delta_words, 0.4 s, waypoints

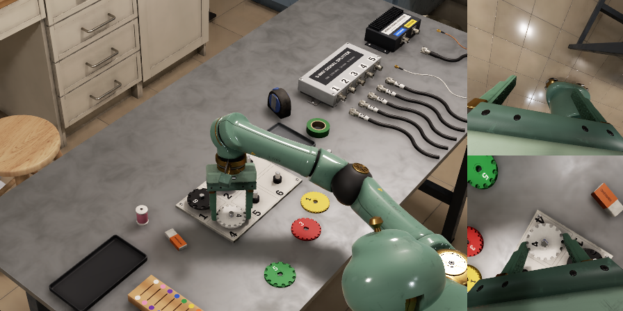R 21 1293 1267, 2 97 -26, -100 0 -8, 69. L -75 1339 595, 0 100 0, 50 0 87, 110. Camera 2121, 1 66 75, 100 -2 0

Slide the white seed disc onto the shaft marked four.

R down 1 cw 1 open 12 L left 1 up 1 tipaway 0
